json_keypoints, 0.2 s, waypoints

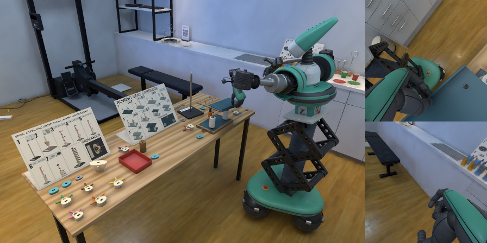R 547 -363 169, 27 22 -94, 64 -77 1, 34, tips 16 13 110, 15 80 110, 6 44 74, -10 40 66, -21 39 60. L 360 274 175, 35 -8 -93, 93 -10 36, 1, tips 14 -38 124, 20 -54 125, 5 -54 126, -12 -49 119, -28 -51 109. Base. Camera -592 1580 940, 65 -58 -49, -66 -75 1
{"right": {"points": [514.6, -388.6, 281.3, 529.7, -341.9, 168.6, 564.1, -383.4, 168.9], "thumb": [15.5, 12.9, 109.7], "index": [15.2, 80.0, 110.3], "middle": [6.1, 43.8, 74.5], "ring": [-10.0, 40.0, 65.9], "little": [-21.0, 39.3, 59.6]}, "left": {"points": [317.2, 283.1, 287.0, 369.4, 273.0, 178.9, 350.2, 275.0, 171.5], "thumb": [13.8, -38.2, 124.4], "index": [19.9, -53.9, 124.9], "middle": [5.0, -53.8, 125.7], "ring": [-12.1, -48.5, 118.7], "little": [-28.0, -51.4, 109.4]}, "base": [0.0, 0.0, 0.000]}

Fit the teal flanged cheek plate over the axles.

{"right": {"points": [514.1, -389.0, 281.4, 529.2, -342.3, 168.7, 563.7, -383.8, 169.0], "thumb": [15.6, 13.0, 109.7], "index": [15.2, 79.9, 110.2], "middle": [6.3, 43.7, 74.8], "ring": [-10.0, 40.1, 65.2], "little": [-21.5, 39.3, 58.9]}, "left": {"points": [319.6, 287.4, 287.2, 372.9, 278.3, 179.6, 354.4, 279.9, 172.2], "thumb": [11.8, -71.1, 107.4], "index": [19.6, -35.8, 116.2], "middle": [5.0, -48.5, 123.5], "ring": [-11.4, -44.3, 116.6], "little": [-27.8, -52.1, 109.4]}, "base": [0.2, -0.2, 0.001]}
